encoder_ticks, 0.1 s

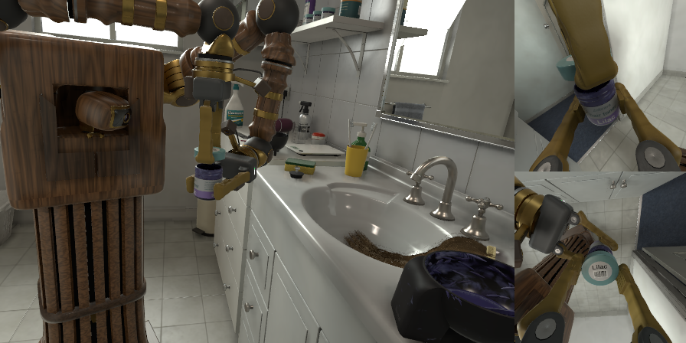R joints 112 -11 85 70 113 89 -150, 410 140 155, 0 0 -100, 77 -64 0, 53. L joints 129 18 -7 132 103 -77 -7, 412 136 89, 50 -85 -14, -86 -51 0, 42. Torso joints 331. Camera 922 -125 285, -78 56 -27, 56 82 9
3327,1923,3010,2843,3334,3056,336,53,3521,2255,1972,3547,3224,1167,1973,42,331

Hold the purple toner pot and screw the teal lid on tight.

3327,1924,3010,2845,3333,3054,336,44,3523,2255,1971,3548,3223,1167,1974,34,331
